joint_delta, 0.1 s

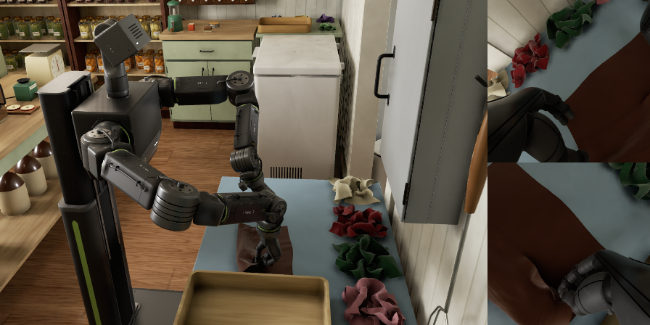R joints 85 43 -109 91 88 -69 43, 473 -204 791, -63 -6 -77, 77 8 -64, 0, tips 15 43 101, 19 46 105, 7 47 105, -8 36 47, -18 35 43. L joints 95 11 -117 100 67 -67 104, 470 -26 824, -26 -3 -97, -96 -10 26, 43, tips 13 -11 105, 20 -67 105, 5 -67 106, -8 -34 56, -18 -33 50. Torso joints 674. Base. Camera 596 -1253 1675, -13 87 -47, 99 13 -3

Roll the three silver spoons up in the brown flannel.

Rt498490503i500502500m498501500r500499504l501497504 L502502498515480499522501t500500500i500500500m500500500r500500500l500500500 B500500500
